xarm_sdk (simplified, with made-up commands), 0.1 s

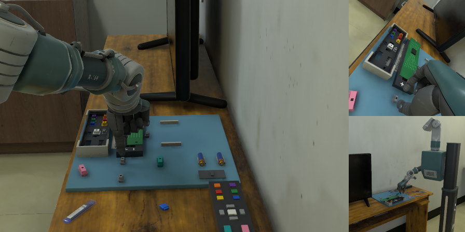R 429 -120 54, 2 6 -100, 34 94 6, 9, tips 15 30 124, 15 64 125, 7 43 74, -10 41 66, -22 39 60. Base. Camera 253 -1047 516, 27 88 -39, 95 -30 -1
arm.set_servo_cartesian([428.8, -119.8, 54.4, 176.3, 0.0, 160.2])
arm.set_gripper_position(76)
arm.move_thumb(15.0, 29.9, 124.4)
arm.move_index(15.3, 63.9, 125.3)
arm.move_middle(6.6, 43.2, 73.9)
arm.move_ring(-9.6, 40.5, 66.1)
arm.move_little(-21.7, 39.4, 59.8)
base.move(0.0, 0.0, 0.0)

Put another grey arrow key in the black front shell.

arm.set_servo_cartesian([428.1, -119.3, 45.9, 176.4, 0.0, 160.2])
arm.set_gripper_position(73)
arm.move_thumb(15.2, 29.7, 124.4)
arm.move_index(14.8, 63.1, 125.2)
arm.move_middle(6.5, 42.4, 73.4)
arm.move_ring(-9.6, 40.5, 66.2)
arm.move_little(-21.6, 39.5, 60.0)
base.move(-0.1, 0.1, 0.0)
